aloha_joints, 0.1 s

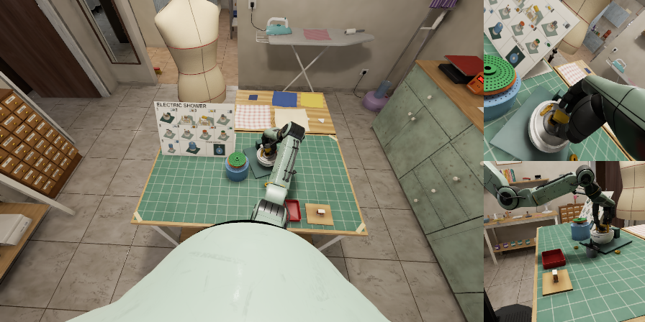R joints 17 30 75 23 -76 -38, 735 -108 983, -1 1 -100, 93 36 0, 36, tips 19 28 148, 31 83 150, 8 84 150, -13 49 79. Torso joints 780. Camera 103 3 1750, 58 3 -81, 5 -100 0
[0.303, 0.523, 1.309, 0.400, -1.328, -0.666, 0.31, 0.019, 0.028, 0.148, 0.031, 0.083, 0.150, 0.008, 0.084, 0.150, -0.013, 0.049, 0.079, 0.780]

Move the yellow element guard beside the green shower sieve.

[0.301, 0.516, 1.304, 0.393, -1.313, -0.672, 0.31, 0.019, 0.028, 0.148, 0.031, 0.084, 0.150, 0.008, 0.084, 0.150, -0.013, 0.049, 0.079, 0.780]
